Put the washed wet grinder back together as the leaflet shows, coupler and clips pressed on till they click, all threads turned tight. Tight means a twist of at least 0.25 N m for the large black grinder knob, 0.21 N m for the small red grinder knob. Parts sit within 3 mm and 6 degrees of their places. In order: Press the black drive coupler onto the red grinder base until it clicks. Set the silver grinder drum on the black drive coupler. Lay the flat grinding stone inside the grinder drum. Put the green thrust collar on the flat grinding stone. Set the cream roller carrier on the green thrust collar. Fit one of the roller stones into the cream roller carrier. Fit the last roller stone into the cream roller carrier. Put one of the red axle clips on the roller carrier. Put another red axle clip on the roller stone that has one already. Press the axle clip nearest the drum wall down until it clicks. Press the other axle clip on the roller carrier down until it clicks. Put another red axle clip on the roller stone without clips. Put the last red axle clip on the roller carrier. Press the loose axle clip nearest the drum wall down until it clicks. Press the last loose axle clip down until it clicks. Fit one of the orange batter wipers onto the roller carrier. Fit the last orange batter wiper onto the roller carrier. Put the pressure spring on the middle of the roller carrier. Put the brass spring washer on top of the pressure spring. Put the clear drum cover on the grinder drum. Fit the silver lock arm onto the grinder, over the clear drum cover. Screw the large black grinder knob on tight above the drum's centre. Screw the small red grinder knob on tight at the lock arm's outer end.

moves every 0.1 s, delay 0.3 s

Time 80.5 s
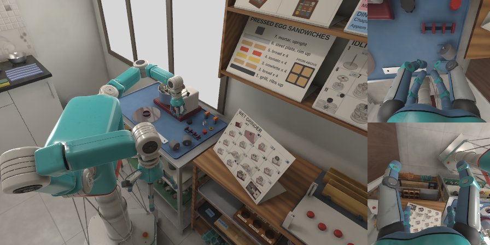C539 R476661363499600501492499600126t500427623i572500623m500572623r428500623e408609339 L492717537508599492600492496016t500515623i512500623m500486623r487500623e433666589

Lt500495500i494500500m500506500r506500500
L499499499500501500500t500501500i503500500m500498500r498500500
L503502494500507500500t500511499i514500499m500489499r487500499
L508505487500515500500t500516499i522500499m500481499r478500499
L514513477500523500500t500524499i527500499m500475499r472500499
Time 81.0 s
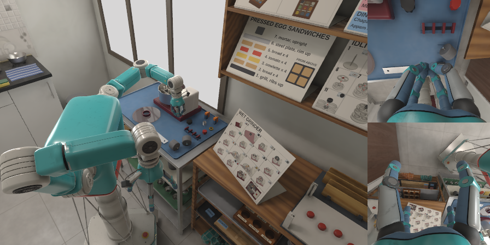C539 R476661363500600501492499600126t500427623i572500623m500572623r428500623e408609339 L492717537508599492600492495006t500510624i507500625m500490624r493500625e433666589

L518521469500528500500t500525500i527500500m500474500r473500500
L520526467500530500500
L519527468500530499500
L515522475499524499500
L509517484499517499500
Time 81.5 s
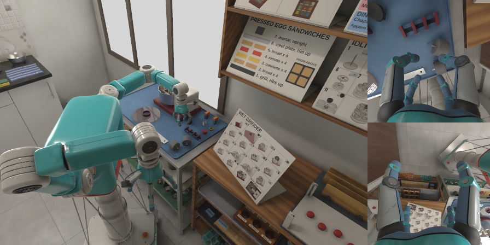C539 R476661363500600501492499600126t500427623i572500623m500572623r428500623e408609339 L499726524503599489589493454066t500540623i539500624m500461623r461500624e446674581

L504509493500509499500
hold
hold
L499498500500500500500
hold
